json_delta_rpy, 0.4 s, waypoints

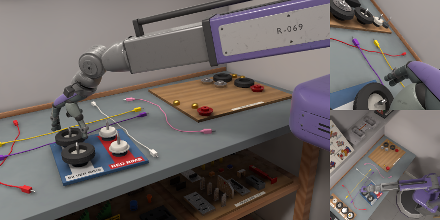R 647 445 62, 0 0 -100, 90 43 0, 93, tips 15 -7 122, 24 101 120, 7 102 123, -8 31 75, -18 31 68. Base. Camera -196 693 447, 77 -52 -37, -57 -82 -3

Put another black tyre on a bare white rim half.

{"arm": {"position": {"x": 19.1, "y": -73.9, "z": 33.0}, "rotation": {"roll": 0.0, "pitch": 0.0, "yaw": -2.5}, "thumb": {"thumb_x": -0.1, "thumb_y": 0.2, "thumb_z": 0.0}, "index": {"index_x": -0.1, "index_y": 0.1, "index_z": 0.0}, "middle": {"middle_x": -0.1, "middle_y": 0.2, "middle_z": 0.0}, "ring": {"ring_x": -0.1, "ring_y": 0.7, "ring_z": 1.8}, "little": {"little_x": -0.3, "little_y": 1.4, "little_z": 2.7}}}
